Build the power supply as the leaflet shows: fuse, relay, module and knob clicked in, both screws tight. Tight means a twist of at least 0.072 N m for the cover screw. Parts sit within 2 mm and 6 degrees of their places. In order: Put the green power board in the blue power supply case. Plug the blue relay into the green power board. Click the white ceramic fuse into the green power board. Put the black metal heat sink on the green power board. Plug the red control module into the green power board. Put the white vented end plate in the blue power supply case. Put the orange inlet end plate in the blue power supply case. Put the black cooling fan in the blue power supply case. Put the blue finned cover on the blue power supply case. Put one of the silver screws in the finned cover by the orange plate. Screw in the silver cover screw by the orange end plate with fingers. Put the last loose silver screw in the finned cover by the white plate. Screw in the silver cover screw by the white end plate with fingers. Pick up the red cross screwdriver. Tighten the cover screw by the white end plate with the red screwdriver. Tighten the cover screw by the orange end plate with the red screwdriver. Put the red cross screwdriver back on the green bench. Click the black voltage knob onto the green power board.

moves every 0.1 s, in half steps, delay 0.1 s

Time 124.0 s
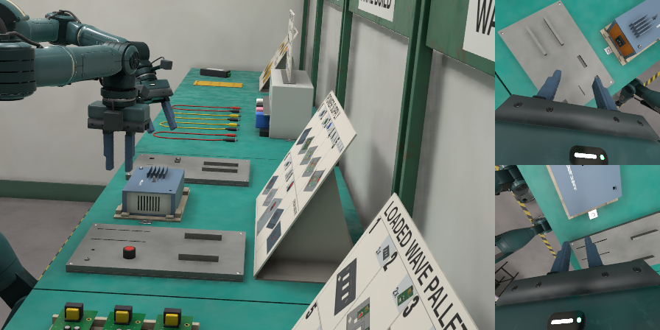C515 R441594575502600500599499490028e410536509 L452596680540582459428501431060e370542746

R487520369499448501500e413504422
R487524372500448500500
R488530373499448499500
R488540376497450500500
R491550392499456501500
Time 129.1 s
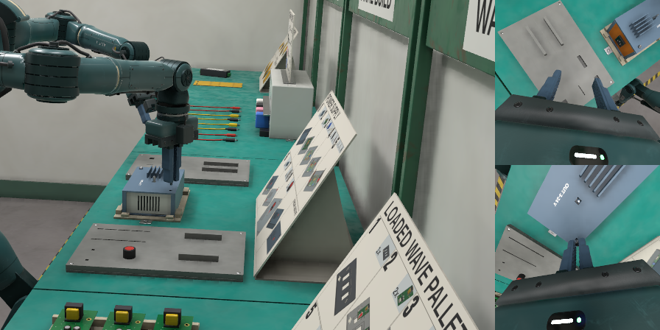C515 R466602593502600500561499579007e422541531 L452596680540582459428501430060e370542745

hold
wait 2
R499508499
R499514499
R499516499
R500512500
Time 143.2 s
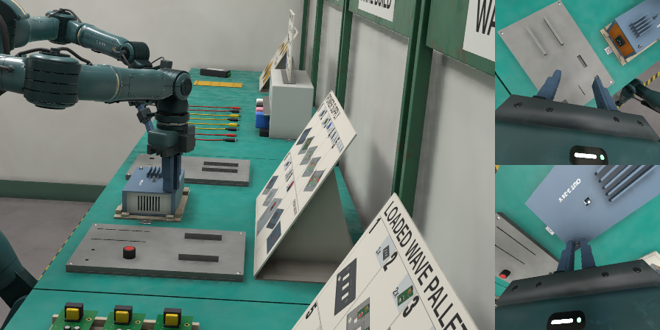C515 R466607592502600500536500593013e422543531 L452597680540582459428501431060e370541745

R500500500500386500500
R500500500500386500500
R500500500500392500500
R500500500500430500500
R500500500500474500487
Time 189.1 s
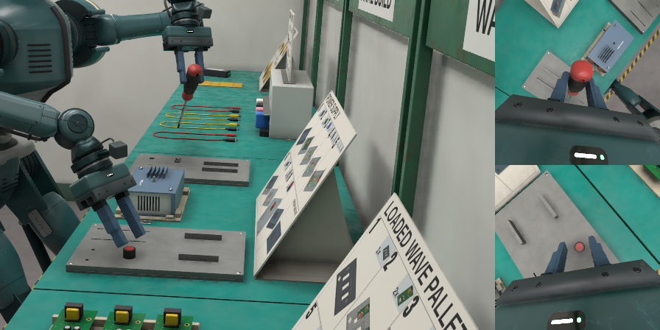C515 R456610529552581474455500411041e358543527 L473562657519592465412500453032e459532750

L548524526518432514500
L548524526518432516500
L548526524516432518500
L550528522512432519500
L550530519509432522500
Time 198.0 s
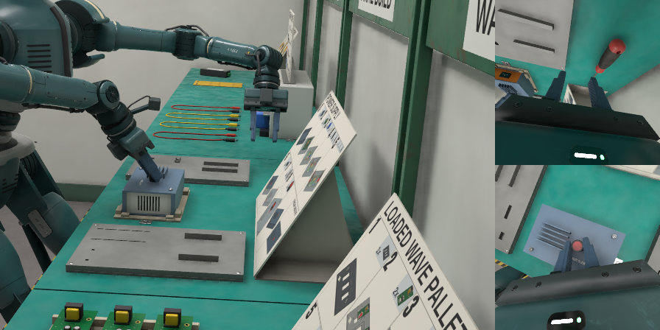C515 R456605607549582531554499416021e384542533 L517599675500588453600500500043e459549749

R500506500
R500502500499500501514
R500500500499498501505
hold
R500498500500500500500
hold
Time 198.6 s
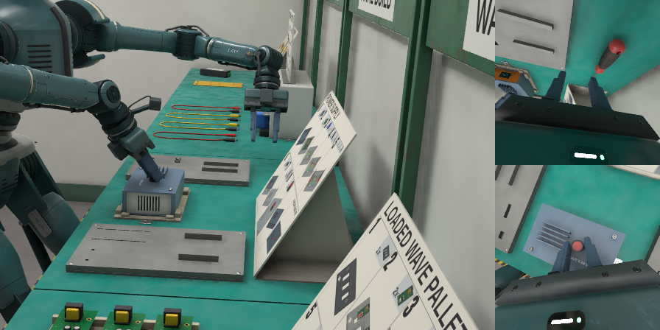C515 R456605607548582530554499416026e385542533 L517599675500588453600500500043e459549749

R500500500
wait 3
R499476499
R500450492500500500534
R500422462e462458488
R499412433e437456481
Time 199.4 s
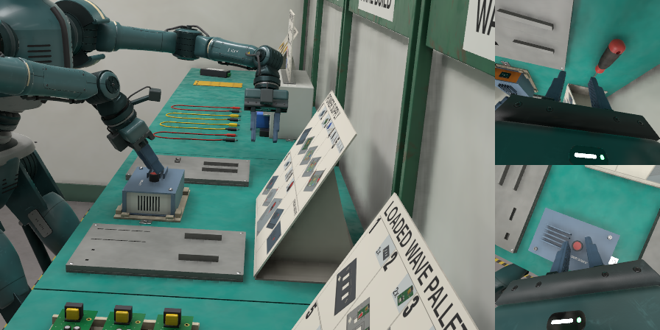C515 R456598605548582530554499416033e383540532 L517599675500588453600500500043e459549749

R497424411
R496450406
R498482429
R498508459
R501514483
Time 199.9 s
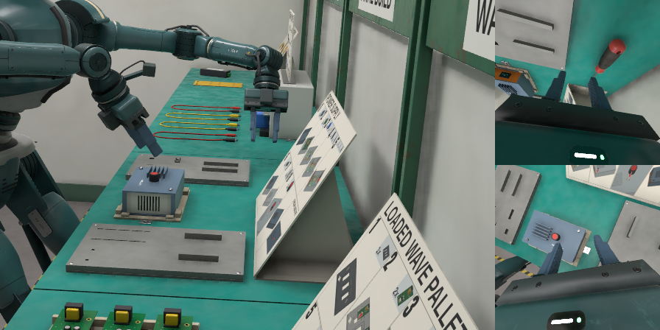C515 R456585585549582530554499416060e366535528 L517599675500588453600500500043e459549749

hold
hold
hold
hold
hold
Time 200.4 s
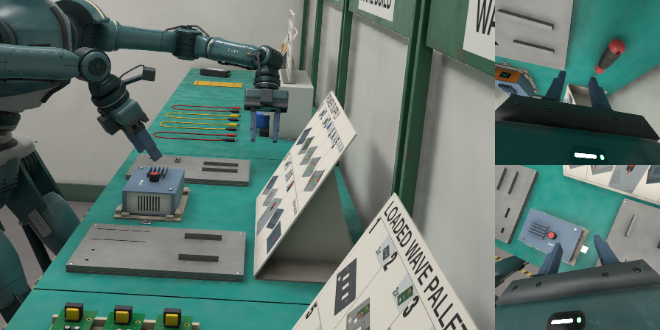C515 R456586584549582530554499416060e366535528 L517599675500588453600500500043e459548749

hold
hold
hold
hold
hold
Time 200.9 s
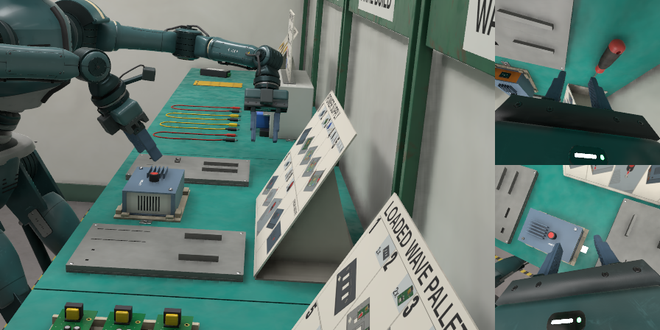C515 R456586584549582530554499416060e366535528 L517599675500588453600500500043e459548749

done
